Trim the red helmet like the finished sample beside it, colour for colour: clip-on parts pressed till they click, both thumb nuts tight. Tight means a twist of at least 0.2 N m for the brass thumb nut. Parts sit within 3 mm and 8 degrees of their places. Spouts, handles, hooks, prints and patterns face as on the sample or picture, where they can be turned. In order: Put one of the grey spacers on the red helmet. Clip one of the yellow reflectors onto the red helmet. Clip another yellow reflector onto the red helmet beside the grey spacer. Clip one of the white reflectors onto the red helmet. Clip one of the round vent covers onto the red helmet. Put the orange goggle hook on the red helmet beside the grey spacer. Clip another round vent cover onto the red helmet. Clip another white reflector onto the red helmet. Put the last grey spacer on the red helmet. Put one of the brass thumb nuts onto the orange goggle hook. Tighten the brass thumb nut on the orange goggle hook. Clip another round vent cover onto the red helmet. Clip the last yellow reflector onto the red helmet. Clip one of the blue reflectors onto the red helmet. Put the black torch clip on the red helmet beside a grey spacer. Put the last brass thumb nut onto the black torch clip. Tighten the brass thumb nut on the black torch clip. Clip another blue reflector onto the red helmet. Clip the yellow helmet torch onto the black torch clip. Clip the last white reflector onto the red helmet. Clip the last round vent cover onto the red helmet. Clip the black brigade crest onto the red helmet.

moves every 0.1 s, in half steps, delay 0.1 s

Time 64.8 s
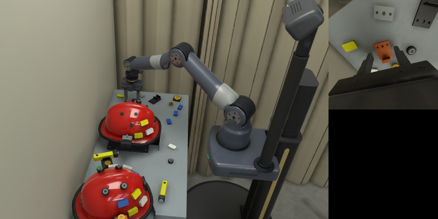C538 R470779626500600500597500475057e530680581

R504518499500502500460
R502510498500502500460
R502504500500500500460
R502502500500500500460
R502500500500500500490
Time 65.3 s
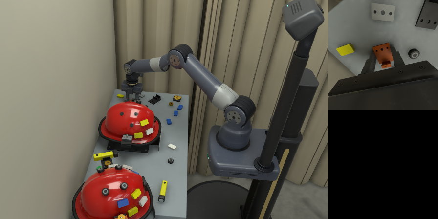C538 R471783627500600500597500475041e529682582

R502500498500500500490
R502500498500500500490
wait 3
R500476498
R501450494
R500424482500498500500
R501410469500496500500
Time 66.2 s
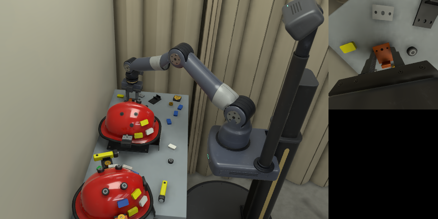C538 R471778626500600500597500475041e530680581

R502404455
R503408443500496500500
R502412435
R501418431500496500500
R503424425
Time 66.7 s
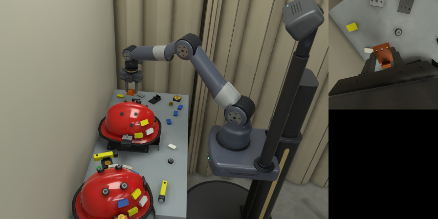C538 R471754614500600500597500478041e536663571

R502428420498496500500
R502432416498496500500
R501438414500496500500
R502442408500496500500
R503448406498496500500
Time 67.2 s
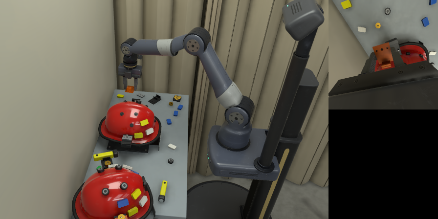C538 R471734589500600501598500482041e545649555

R501454404498496500500
R502460402498496500500
R502468400500496500500
R503476398500496500500
R501484396498496500500
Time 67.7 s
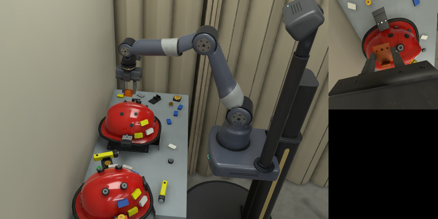C538 R471724565500600500599500485041e550643545

R501492394498496500500
R503504396
R503514394500496502500
R502528400
R503542406498496500500
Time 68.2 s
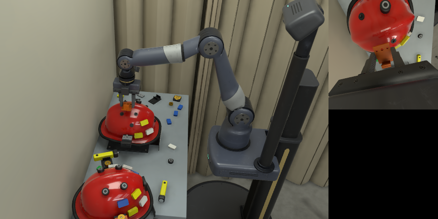C538 R471724537500600501599500488041e552641534

R502558420
R502564437498498500500
R503564458500498500500
R502550480500498502500
R501530494
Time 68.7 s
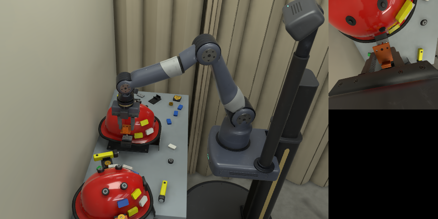C538 R471739517501600500600499491041e547644527

hold
hold
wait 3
R503500503
hold
R502498502
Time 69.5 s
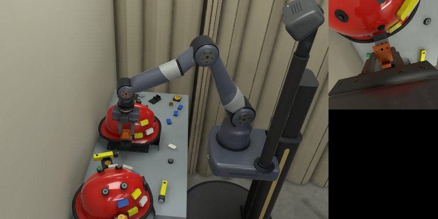C538 R471743516500600500600500491041e546645526

hold
hold
R502506502
R500512502
R500514502
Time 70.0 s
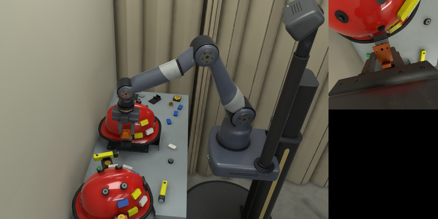C538 R471743516500600500600500491041e545645526

R502512502
R503514503
R502512500
R500508500
hold
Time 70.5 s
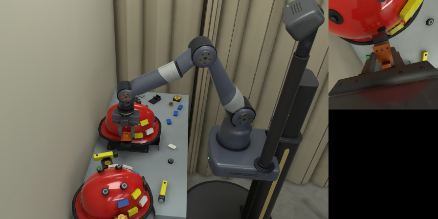C538 R471747516500600500600500491041e544647526

hold
hold
R502506500
R502514500
R502516502
R502510502
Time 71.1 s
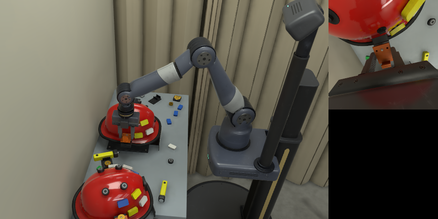C538 R471750516500600500600500491041e542648526

R502506502
hold
hold
R502504502
R502502502
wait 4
R500500502
hold
R500500500502500500500
R502502500
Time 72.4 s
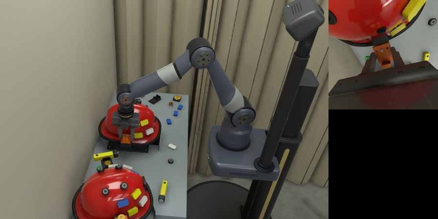C538 R471750516500600500600500491041e542648526

hold
R504500501
R503498503
hold
R501498504
hold
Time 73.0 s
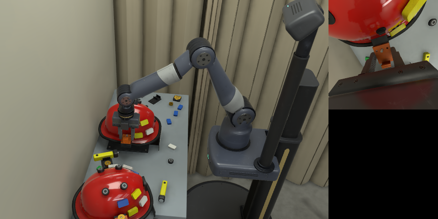C538 R471751516500600501600500491041e542648526

hold
R502500502500500500500
R500502502
R502504502
hold
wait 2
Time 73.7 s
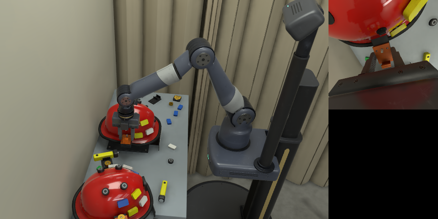C538 R471751516500600500600500492041e542648526

R502498502
hold
hold
R502498502500500500510
R502498502500500500509
hold
hold
R502498500
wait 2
R506476501500502500500
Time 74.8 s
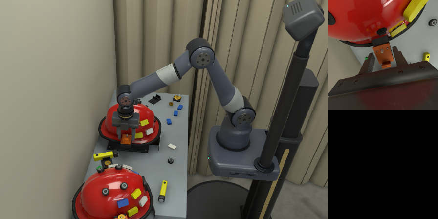C538 R471751517500600500600500492050e542648526

R514456501500506500500
R544462498500512500500
R575484496500518500492
R593510496500522500500
R595532497500526500500
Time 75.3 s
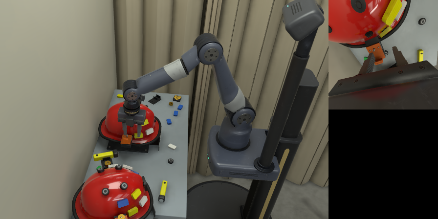C538 R480745516500600501599500483049e551642526

R595546497500528500500
R593550496498528500500
R591554496498528500500
R587556497500526500500
R580558498500524500500
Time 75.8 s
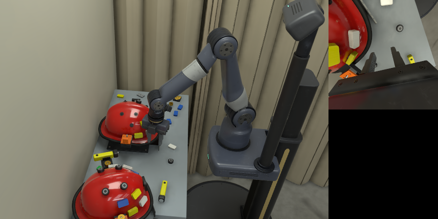C538 R507758515500600500590500457042e563637526

R572556498500522500500
R556548498500516498500
R537540498500512498500
R518522500498506500500
hold
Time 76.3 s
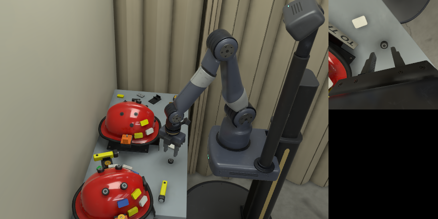C538 R521771514500600501582500443042e560638524

hold
hold
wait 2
R500500500
R500502500
hold
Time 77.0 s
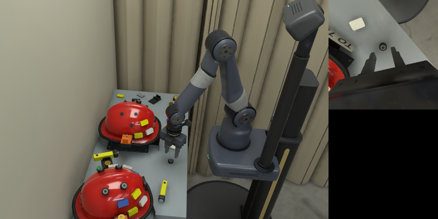C538 R522772514500600500582500443042e560638524

hold
hold
R500518500
R500536500
R500542502
R500536502
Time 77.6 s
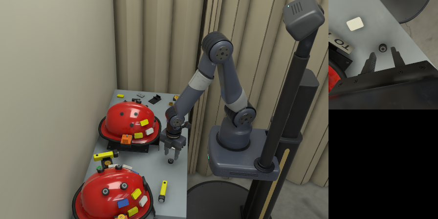C538 R522776514500600500582500443042e555640523

R500528502
R500520500500500500460
R502512500500500500460
R502506502500500500461
hold
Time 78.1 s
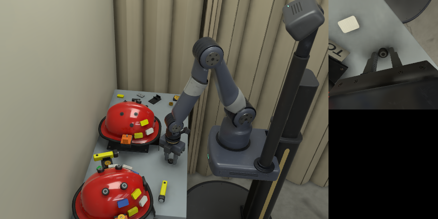C538 R522783514501600500582499443030e548645521

hold
R500500500
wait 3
R500478502502500502500
R497452503503500503500
R486428509507502504500
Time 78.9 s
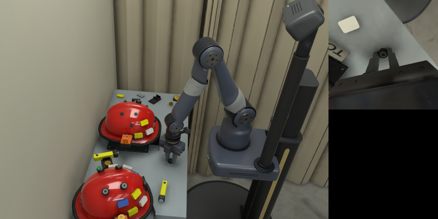C538 R521782514500600500582500443025e550644521

R472414514513502505500
R461408520517504506500
R456410523517504506500
R449410525519504506500
R444412528521504509500
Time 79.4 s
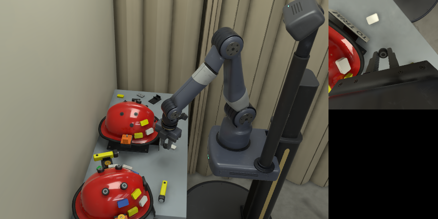C538 R512757518495599514580512441025e569634526

R440418530521504509500
R438420531519502508500
R435422534519502508500
R434426538519504508500
R431436542517504506500
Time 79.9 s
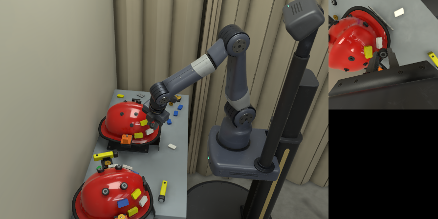C538 R497736526488595530577527442025e571634527

R433450544517502506500
R448480540513502505500
R466504533509502504500
R483510521
hold
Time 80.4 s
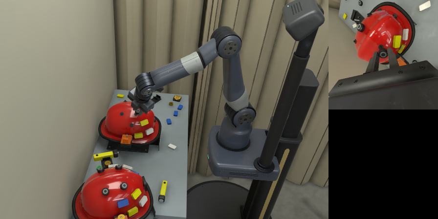C538 R481728537485589543574539445025e563636527

hold
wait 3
R502500500
hold
hold
R500512508
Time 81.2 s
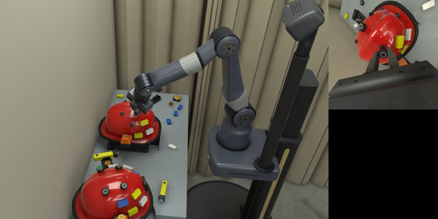C538 R481728537485589543574539445025e563636527

R499522514
R499522514500500502500
R500514508
R500510508
R498510508
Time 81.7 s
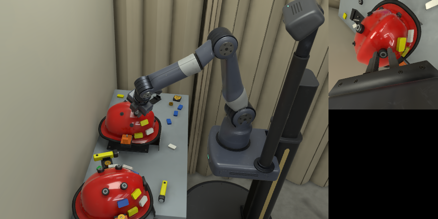C538 R481732539484589542574539445025e562637527

R499508506
hold
hold
R501508504
R500514508
R500520510
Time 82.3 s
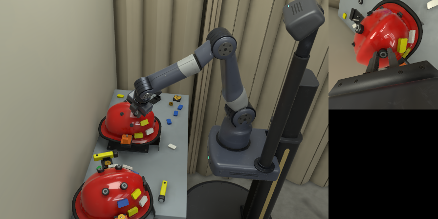C538 R480734540484589543573540445025e561637527

R499526514
R499526512
R499524512
R501514506
R503506503
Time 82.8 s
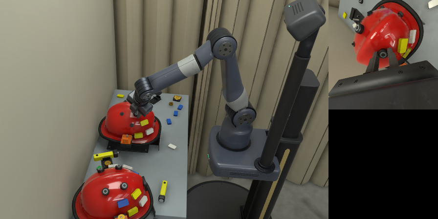C538 R480734540483589543573540445025e560637527

R504500499
R504494499
R504494499
hold
hold
R504496501500500500510
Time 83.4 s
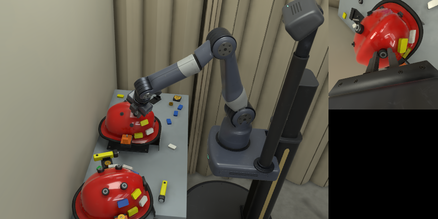C538 R480734540484589543573540445025e561637527

R502498500500500500506
hold
hold
hold
hold
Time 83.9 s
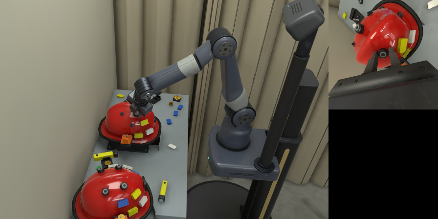C538 R480734540484589543574540445031e561637527

hold
R513486495498500500500
R528476486496500499500
R555488484493498496500
R581508487487496495523
R594524491483496494500
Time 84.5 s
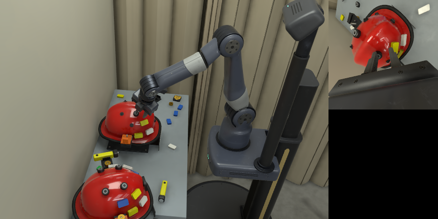C538 R489732537485591539575536444031e567635528

R596532493481498492500
R594540494482498490500
R591546496481496492500
R586552499481496492500
R582562500479496491500
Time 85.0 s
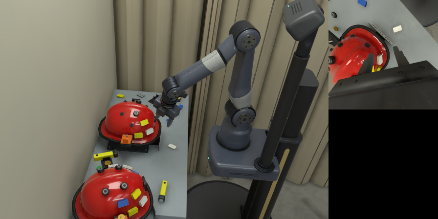C538 R513742535490597522579521442054e582631531

R567572503479496491500
R554580506481496492500
R526582510483498492500
R504584511485498493500
R488568509489498493500
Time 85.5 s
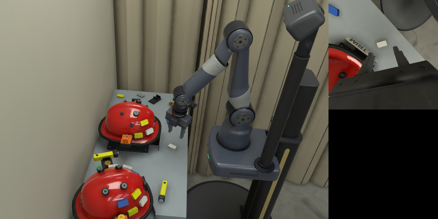C538 R527765537498600504582503443054e570634534

R484548507493498496500
R491524504
hold
hold
hold
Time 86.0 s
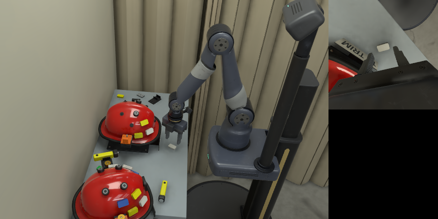C538 R525772537500600500582500443054e561637535

R500516500
R500536500
R500542500500498500500
R500536500
R500528500
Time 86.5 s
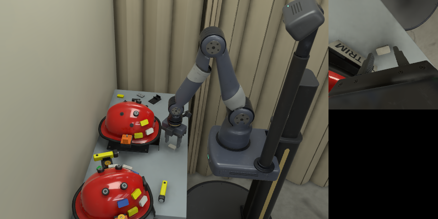C538 R524779537500600500583500444054e554640535

R500518500500500500460
R500510500500500500460
R500506500500500500460
R502502500500500502460
R502502500500500502490
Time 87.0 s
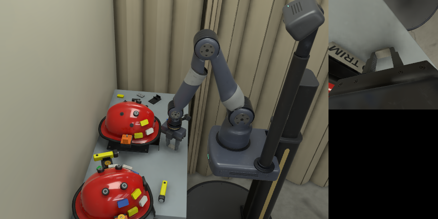C538 R524783537500600500583500444037e549643536

R502502500498500500490
R502502500498500500490
R502502502500500500500
hold
hold
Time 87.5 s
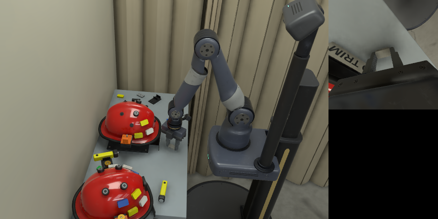C538 R524783537500600500583500444037e549643536

hold
R500480500498500502500
R498458502495500505500
R494438507490502510500
R491430512483504513500
R486426517478504516500
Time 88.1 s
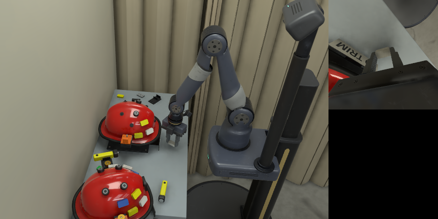C538 R523775538496600496582501443037e558638537

R481424522477504519500
R476424525475506521500
R475424529472506522500
R474428535472504522500
R469430538472504522500
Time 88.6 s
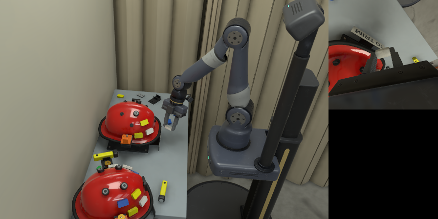C538 R518755543478594474579502439037e578632540

R466436542472506522500
R465440547472506522500
R461448555472506522500
R456460560472506522500
R449478564473506521500
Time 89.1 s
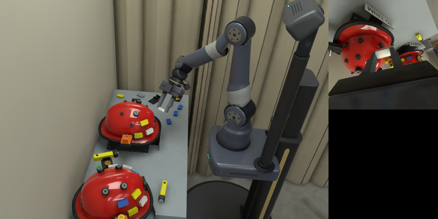C538 R509737556458577453576502435037e580632546

R449496564475506519500
R454514549480504516500
R467522527485504513500
R484516509
R495506503
